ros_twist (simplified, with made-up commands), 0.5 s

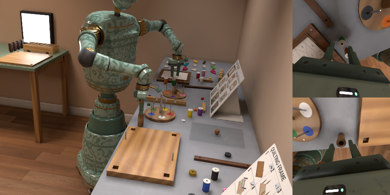R 464 -272 91, 0 -1 -100, 52 -86 0, 45. L 288 414 86, -1 0 -100, -40 -92 0, 41. Base. Camera 1284 -1523 778, -50 78 -38, 83 56 6

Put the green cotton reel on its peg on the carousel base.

right_twist: {linear: {x: 0.000, y: 0.001, z: -0.043}, angular: {x: 0.00, y: 0.00, z: 0.00}}
right_gripper: {position: 0.045}
left_twist: {linear: {x: 0.000, y: 0.000, z: 0.000}, angular: {x: 0.00, y: 0.00, z: 0.00}}
left_gripper: {position: 0.041}
cmd_vel: {linear: {x: 0.000, y: 0.000}, angular: {z: 0.000}}
